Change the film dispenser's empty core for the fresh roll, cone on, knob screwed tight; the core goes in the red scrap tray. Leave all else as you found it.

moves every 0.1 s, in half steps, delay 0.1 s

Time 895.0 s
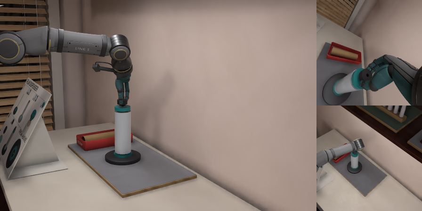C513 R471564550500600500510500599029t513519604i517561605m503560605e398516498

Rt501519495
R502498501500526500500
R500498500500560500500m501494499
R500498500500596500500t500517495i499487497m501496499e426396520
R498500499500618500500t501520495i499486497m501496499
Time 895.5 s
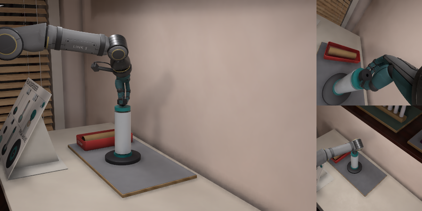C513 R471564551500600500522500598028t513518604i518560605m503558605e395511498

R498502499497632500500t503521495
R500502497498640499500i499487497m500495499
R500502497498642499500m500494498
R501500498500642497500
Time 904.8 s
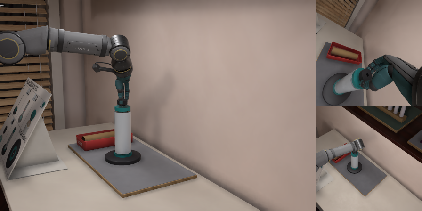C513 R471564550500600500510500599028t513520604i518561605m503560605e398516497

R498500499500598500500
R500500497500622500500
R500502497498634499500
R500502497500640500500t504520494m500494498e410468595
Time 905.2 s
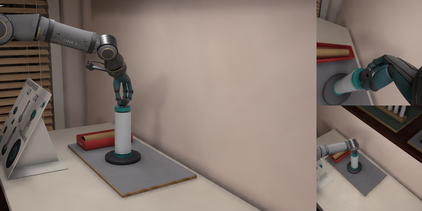C513 R471564550499600500553501585028t511519604i519560605m503559605e388502499

R501502496500642500500
R501500496500642500500
R501498498497644498500
R503498500497644498500
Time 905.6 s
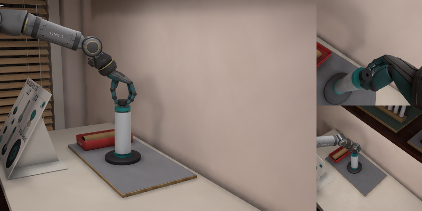C513 R471565550498600501598502521028t513519604i519560605m503558605e375500515

R503498500495630496500t501512497i499491498m500497499
R500498500495590496500t500503500i500499500m501500500
R501498498497532498500t501501500i500502500m500502500
R501500498498460499500t501501500i500503500m500503500
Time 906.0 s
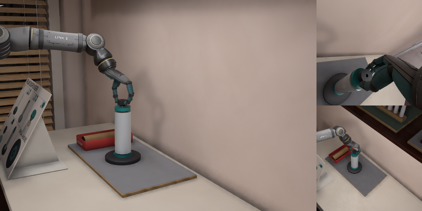C513 R471564550499600501587501450029t512517604i519559605m503558605e376516527

R501500498500404500500t501500500i500503500m500503500
R498502499499372502500t501500499i500504500m500503500
R498504496500360500500t500496499i500506500m500506500
R498502499500358500500t500495499i499505500m500506500
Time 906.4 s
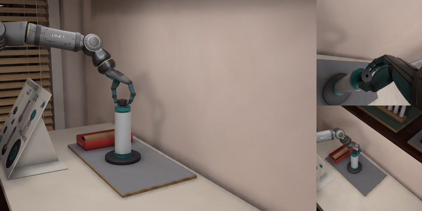C513 R471564550499600501599501485035t513515605i519563605m503561605e373507524

R499496502501356498500t500496500
R500490503502356497500i499501500
R502488501504358498500t500500501e586536414
R503490500506364499500
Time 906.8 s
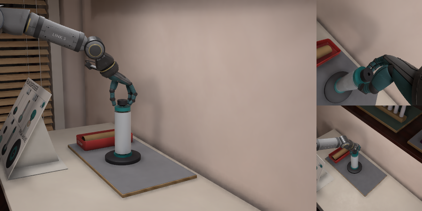C513 R470565550499600498579502561044t513510604i518568605m503567605e382498505

R503494500506376499500t500503500i500498500m500498500
R502498497504408501500t500508500i500492500m500493500
R502500494504444501500t500512500i500488500m500489500
R499500494502474501500t500511500i500488500m500489500
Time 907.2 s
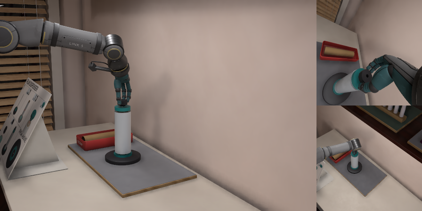C513 R471564551501600499520501598039t513513604i518565605m503565605e395511498

Rt500501500i500499500m500501501
R500500497t500508498i499494498m501500499
Rt501516496i499489497m501497498
Rt501518495i499486496m500495498
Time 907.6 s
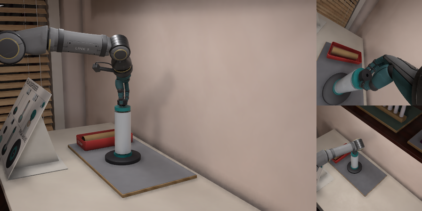C513 R471564550500600500509500600031t513518605i518562606m503561606e398516498

Rt502519495i500484496m500492498
R500498500500516500500i500483496
R500498500500548500500
R498498499500582500500t502519494i499484496
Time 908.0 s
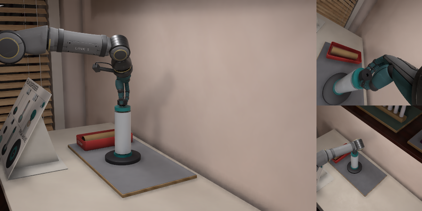C513 R471564550500600500511500599028t513519604i518561605m503560605e398516498

R500500497500610500500
R500502497500628500500
R500502497500638500500
R500502497500642500500
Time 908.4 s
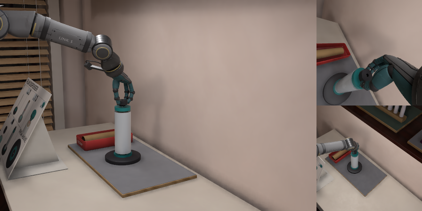C513 R471565550499600499561501580028t512519604i519560605m503559605e386501500

R500502497498644499500
R501500498498644499500e440566629
R501498498497644498500
R503496500497642498500t502517496i499487497m500495499
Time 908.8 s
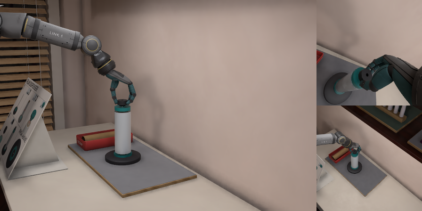C513 R471565550498600501600502500028t513518604i519560605m503558605e374501517

R500498500495610496500t501508499i499495499m500498500
R500500500495568496500t500501500i500501500m500501500
R500500500498494499500t501501500i500503500m500502500
R501500498500430500500t501500500i500503500m500503500
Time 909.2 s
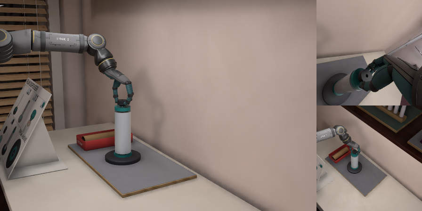C513 R471564550500600501584500446031t512516605i519560605m503559605e376517527

R500500497499384502500t501500500i500503500m500503500
R498502496500364500500t500498499i500505500m500505500
R498502499500356500500t500495499i500506500m500506500
R499500502501354498500t500496500m500505500
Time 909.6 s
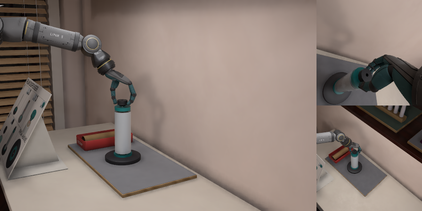C513 R471565550498600500600502494036t513514605i519564605m503562605e373505522

R500494503502354497500i499502500
R502490501502356497500
R503488500504360498500
R504490501506368499500t500501500
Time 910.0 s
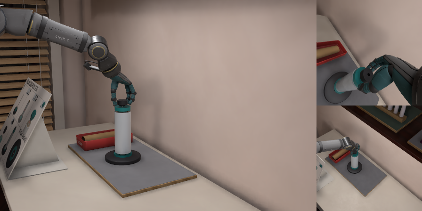C513 R470565550499600498565502576044t513510604i518568605m503567605e383499503

R504494498504390501500t500506500i500495500m500495500
R501498496504426501500t500511500i500489500m500489500
R499500494502460501500t500512500i500488500m500488500
R498500496502484501500i500494500m500493500
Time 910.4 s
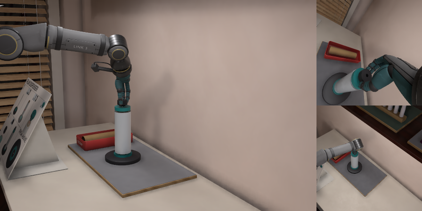C513 R471564551501600499516501599035t513515605i518563606m503562605e396513497

Rt500505499i500495499m500500499
Rt500513496i500491497m501498498
Rt501519494i499486496m501495497
Rt501515496i499488497m501495498
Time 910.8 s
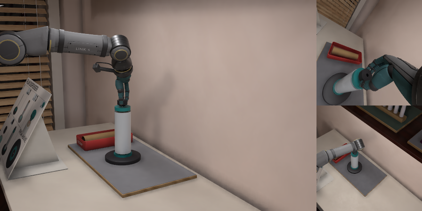C513 R471564550500600500509500600029t513519604i518561606m503560605e398517497

R500498497500504500500
R500498500500532500500t501513497m500496499
R501498498500566500500
R498500499500598500500t501516496i500487497m500495499e427398518
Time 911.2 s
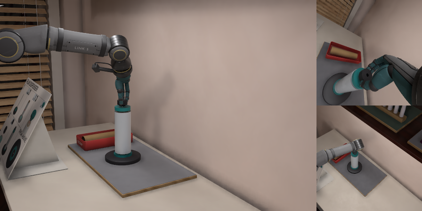C513 R471565550500600500512500599029t513519604i518561605m503560605e397515497

R500500497500620500500
R500502497500634500500t502517495
R500502497500640500500m500495498
R501502496498644499500
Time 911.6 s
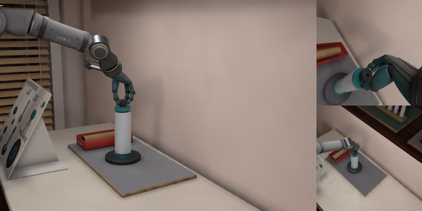C513 R471565550499600500568501573029t511519604i519560605m503560605e385500502

R502500497498644499500
R503498500497644498500
R503496500497644498500
R503498500497630498500t501510498i498492498m500498499
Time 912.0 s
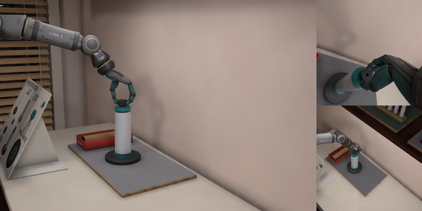C513 R471565550498600501600502491028t513518604i519560605m503559604e373503520

R501498498497592498500t500503500i500499500m500501500
R501498498497534498500t501501500i500502500m500502500
R501498498498460499500t501501499i501503500m500503500
R501500498497404500500t501500499i500504500m500503500
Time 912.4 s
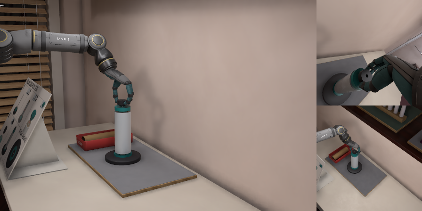C513 R471564550500600501585500447032t512515604i519561605m503560604e377517527

R497502498499370502500i500504500m500503500
R497504498500358500500t500497500i500506500m500505501
R497502500500354500500t500496501i499504500m500505501e541428386
R499498502501354498500
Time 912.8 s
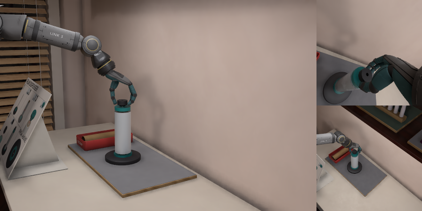C513 R471565550498600500600502504037t513514604i519565605m503563604e374503519

R500492503502354497500
R503490502504358498500
R504490501506364499500m501501500
R503494500504374501500t500504500i499498500m501498500
